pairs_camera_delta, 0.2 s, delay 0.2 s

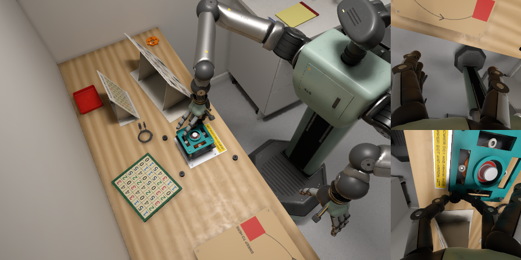R 19 -44 1310, 0 54 84, -78 53 -34, 26, tips 0 -23 145, 23 103 128, 0 21 147, -23 103 128. L 403 256 930, 4 51 86, -61 -67 43, 126, tips 0 76 145, 23 -74 147, 0 -74 147, -23 -74 147. Base. Camera 1222, -4 -51 -86

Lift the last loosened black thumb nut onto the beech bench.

R: position x=+0 y=+0 z=+0 grip=-20 thumb thumb_x=+0 thumb_y=+6 thumb_z=-4 index index_x=+0 index_y=+0 index_z=+0 middle middle_x=+0 middle_y=-11 middle_z=-2 ring ring_x=+0 ring_y=+0 ring_z=+0 | L: position x=+0 y=+0 z=+0 | base forward=+0 left=+0 turn_left=+0.0
